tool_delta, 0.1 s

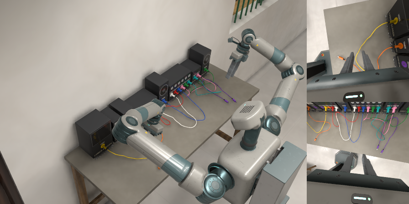R 474 1267 1570, -24 96 -11, 66 25 71, 35. L -19 1478 1202, -24 94 -24, -72 0 70, 31. Base. Camera 1580, 1 69 73, 100 -2 0

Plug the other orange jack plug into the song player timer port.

R500500500 L494443499520500445500 B500500500
